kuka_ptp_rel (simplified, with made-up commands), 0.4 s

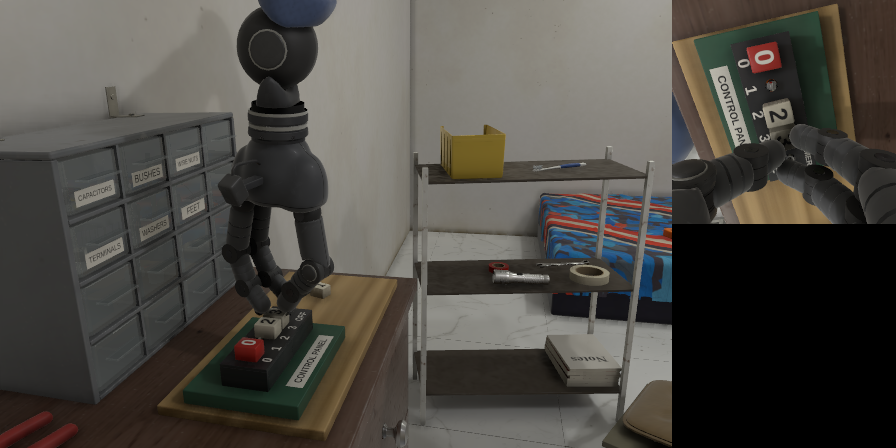R joints 126 9 -128 105 -55 22 -156, 736 25 94, 8 -7 -99, 92 -37 10, 0, tips 0 -10 176, 15 14 179, -15 5 175. Torso joints 556. Base. Camera 555 579 343, 19 -94 -28, -98 -19 -4

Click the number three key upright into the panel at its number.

PTP_REL {A1 0.69, A2 3.17, A3 -0.52, A4 1.35, A5 -0.80, A6 0.67, A7 1.21}
GRIP(11.4)
SET_thumb({thumb_x 0.0, thumb_y -11.2, thumb_z 3.5})
SET_index({index_x 0.0, index_y 10.4, index_z 2.4})
SET_middle({middle_x 0.0, middle_y 9.1, middle_z 2.5})
